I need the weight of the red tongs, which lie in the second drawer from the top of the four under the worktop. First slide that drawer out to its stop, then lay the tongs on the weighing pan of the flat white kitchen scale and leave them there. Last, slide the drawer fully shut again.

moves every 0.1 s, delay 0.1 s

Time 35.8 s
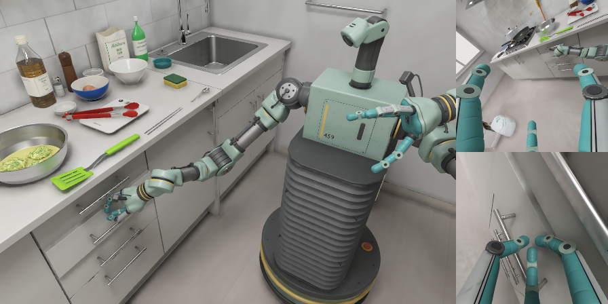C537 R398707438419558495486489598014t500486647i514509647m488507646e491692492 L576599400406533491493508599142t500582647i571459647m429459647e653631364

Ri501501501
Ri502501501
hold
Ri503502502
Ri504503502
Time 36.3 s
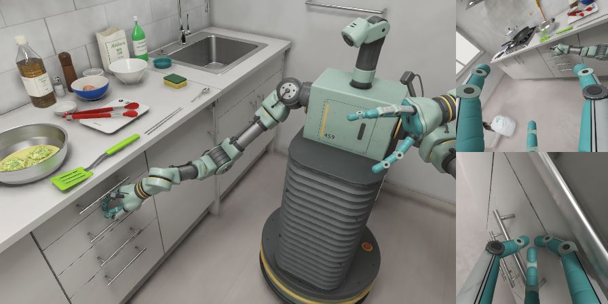C537 R396707440418558495486489598011t500486647i511506646m488507646e490691493 L577599400406532491493508599142t500582647i571459647m429459647e653631364

R498500502i504504502
R504498499
R511497494499500498500t500496500i508507502m497502500
R522493487498500497500t500488499i517513501m489506500
R533490481498500496500t500483500i521514500m485509501
R542488476497500496500i512506499m487507500
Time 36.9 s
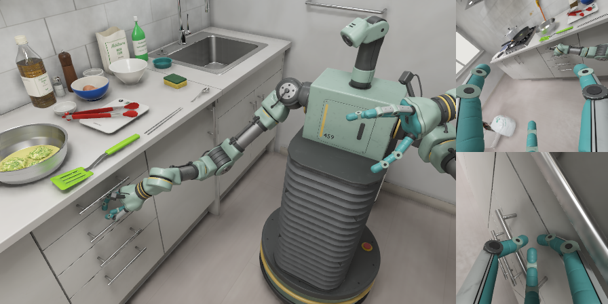C537 R399706438420559494486490599029t500479646i521514648m482510646e491692492 L576599400406533491493508599142t500582647i571459647m429459647e653631364

R546488473497500495500i503501499
R544488474497500496500i498497500m497502500 L501499501
R539489477498500496500i498498500
R532490482498500497500
R524492486499500497500
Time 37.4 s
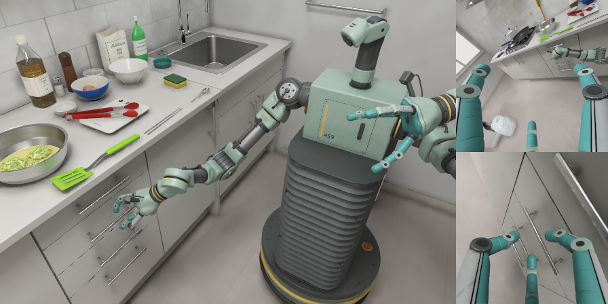C537 R414703428423563492486494599048t500468647i528516647m472516647e494694487 L576599400406533491493508599142t500582647i571459647m429459647e653631364

R516494491499500498500
hold
hold
L501498501
hold
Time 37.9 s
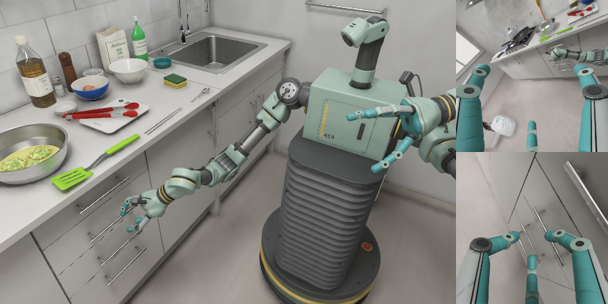C537 R420701425424565492485496599048t500468647i528516647m472516647e496694485 L576599400406533491493508599142t500582647i571459647m429459647e653631364

hold
hold
hold
R501499500
hold
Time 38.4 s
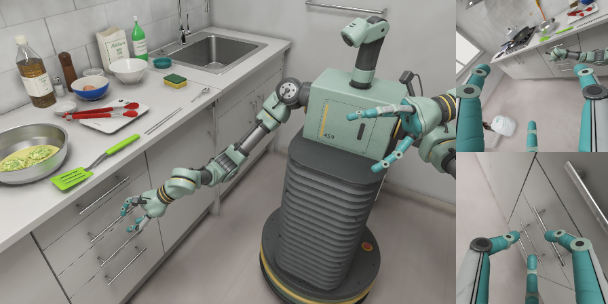C537 R420701424424565492485496599048t500468647i528516647m472516647e496694485 L576599400406533491493508599142t500582647i571459647m429459647e653631364

hold
R501499501
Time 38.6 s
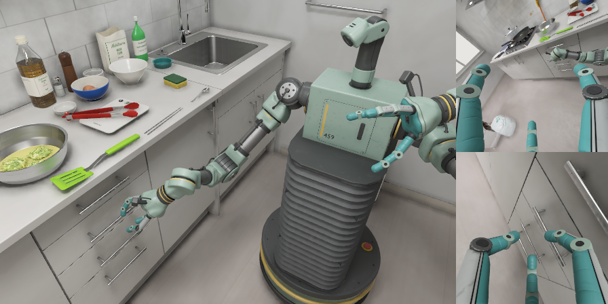C537 R421701424424565492485496599048t500468647i528516647m472516647e496694485 L576599400406533491493508599142t500582647i571459647m429459647e653631364

hold
hold
hold
hold
hold
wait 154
done
